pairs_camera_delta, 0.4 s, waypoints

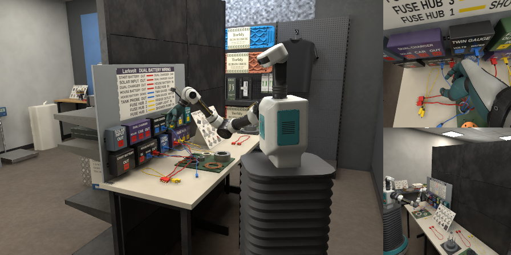R -129 -18 1676, -19 87 -46, -63 26 73, 15, tips 15 26 125, 15 68 126, 6 43 74, -10 40 66, -22 39 60. Base. Camera 1453, -2 -98 -21

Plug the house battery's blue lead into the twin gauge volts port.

position x=+1 y=+0 z=+4 rotation rx=-0.1 ry=+0.0 rz=+0.1 grip=+1 thumb thumb_x=+0 thumb_y=+0 thumb_z=+0 index index_x=+0 index_y=+0 index_z=+0 middle middle_x=+0 middle_y=+0 middle_z=+0 ring ring_x=+0 ring_y=+0 ring_z=+0 little little_x=+0 little_y=+0 little_z=+0 | base forward=-3 left=-28 turn_left=-10.1
